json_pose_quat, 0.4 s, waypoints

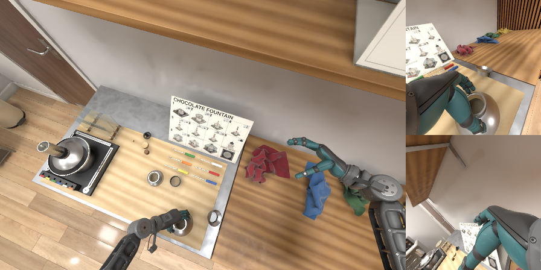R 357 -309 424, -1 94 -34, 100 1 1, 96, tips 15 -12 123, 21 106 124, 4 106 125, -13 107 122. L 125 109 55, -29 -24 -93, -64 77 0, 76, tips 15 -1 125, 24 -92 126, 6 -92 126, -10 -40 66. Base. Head 0 68. Camera 217 0 985, 37 0 -93, 0 -100 0
{"right": {"position": [0.357, -0.309, 0.424], "rotation": [0.405, -0.573, -0.586, -0.407], "gripper": 0.096, "thumb": [0.015, -0.012, 0.123], "index": [0.021, 0.106, 0.124], "middle": [0.004, 0.106, 0.125], "ring": [-0.013, 0.107, 0.122]}, "left": {"position": [0.125, 0.109, 0.055], "rotation": [0.179, 0.334, -0.923, 0.066], "gripper": 0.076, "thumb": [0.015, -0.001, 0.125], "index": [0.024, -0.092, 0.126], "middle": [0.006, -0.092, 0.126], "ring": [-0.010, -0.040, 0.066]}, "base": [0.000, 0.000, 0.000], "head": [-0.002, 1.190]}

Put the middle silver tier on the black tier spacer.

{"right": {"position": [0.357, -0.309, 0.425]}, "left": {"position": [0.126, 0.109, 0.056], "gripper": 0.067, "thumb": [0.015, -0.005, 0.125], "index": [0.024, -0.088, 0.126], "middle": [0.006, -0.087, 0.126], "ring": [-0.010, -0.040, 0.065]}, "base": [0.000, 0.000, -0.001], "head": [-0.005, 1.190]}
